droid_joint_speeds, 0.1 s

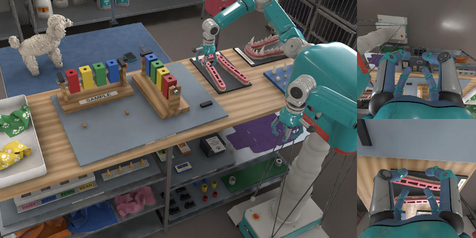R joints 34 114 -60 102 -71 62 -53, 302 -613 151, 1 -1 -100, -63 -77 0, 52, tips 0 -32 123, 33 0 123, 0 33 123, -33 0 123. L joints 112 52 -82 98 -62 91 119, 420 127 354, -1 -1 -100, 65 76 -1, 36, tips 0 24 123, 25 0 123, 0 -25 123, -25 0 124. Torso joints 518. Base. Camera 1198 741 1256, -35 -63 -69, -90 44 6

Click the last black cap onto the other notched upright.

[0.10, -0.49, 0.24, 0.48, -0.85, 0.27, -0.72, 0.59, 0.000, 0.000, 0.000, 0.000, 0.000, 0.000, 0.000, 0.000, 0.000, 0.000, 0.000, 0.000, 0.00, 0.01, 0.00, 0.01, 0.00, 0.00, 0.00, 0.71, 0.000, 0.000, 0.000, 0.000, 0.000, 0.000, 0.000, 0.000, 0.000, 0.000, 0.000, 0.000, 0.000, 0.000, 0.000, 0.00]
